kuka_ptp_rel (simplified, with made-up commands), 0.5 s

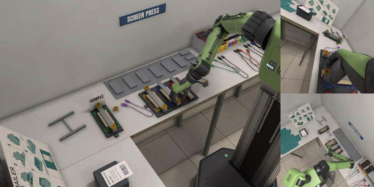R joints -45 53 127 -53 69, 282 -348 51, 0 0 -100, 93 -37 0, 17, tips 10 31 123, 25 59 124, 7 65 125, -10 43 56. Torso joints 781. Base. Camera 994 439 1128, -37 -61 -70, -85 52 -1

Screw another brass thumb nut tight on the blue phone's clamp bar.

PTP_REL {A1 8.56, A2 -10.20, A3 1.44, A4 -20.40, A5 8.39}
GRIP(1.3)
SET_thumb({thumb_x 0.0, thumb_y -7.5, thumb_z 5.8})
SET_index({index_x 0.3, index_y 3.3, index_z 1.4})
SET_middle({middle_x 0.3, middle_y 3.6, middle_z 2.0})
